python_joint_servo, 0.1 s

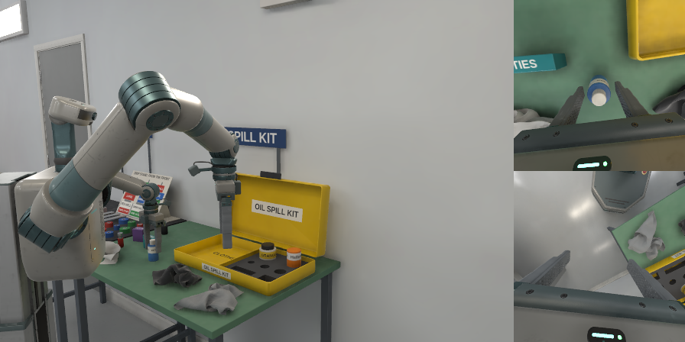R joints 140 26 -129 114 -51 66 -116, 505 -133 322, 0 0 -100, 0 100 0, 128. L joints 79 117 -102 132 79 -70 56, 221 581 56, 0 0 -100, 64 -77 0, 69. Torso joints 735. Base. Camera 436 -1297 697, 14 98 -16, 99 -14 -1
right.servo_j([2.442, 0.460, -2.246, 1.992, -0.898, 1.153, -2.028])
right.gripper.move(0.128)
left.servo_j([1.383, 2.042, -1.786, 2.297, 1.372, -1.223, 0.980])
left.gripper.move(0.069)
torso.move(0.735)
base.move(0.000, 0.000, 0.000)

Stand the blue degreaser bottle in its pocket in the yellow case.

left.servo_j([1.382, 2.043, -1.787, 2.297, 1.373, -1.222, 0.978])
left.gripper.move(0.064)
